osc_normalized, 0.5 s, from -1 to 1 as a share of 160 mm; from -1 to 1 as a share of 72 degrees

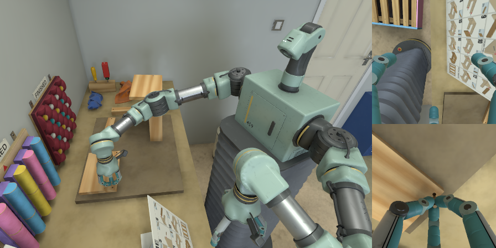R 637 -242 84, 0 0 -100, 14 99 0, 2, tips 0 -8 146, 8 5 146, -8 5 146. L 379 225 318, 0 0 -100, 98 21 0, 128, tips 0 72 147, 63 -36 147, -62 -36 146. Base. Camera 659 404 900, -40 -67 -63, -88 46 6

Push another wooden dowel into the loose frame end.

[0.000, -0.001, -0.093, 0.000, 0.000, 0.000, 1.00, 0.000, 0.000, 0.000, 0.000, 0.000, 0.000, 0.000, 0.000, 0.000, 0.000, 0.000, 0.000, 0.000, 0.000, 0.000, -0.80, 0.000, 0.000, 0.000, 0.000, 0.000, 0.000, 0.000, 0.000, 0.000, 0.000, 0.000, 0.000]
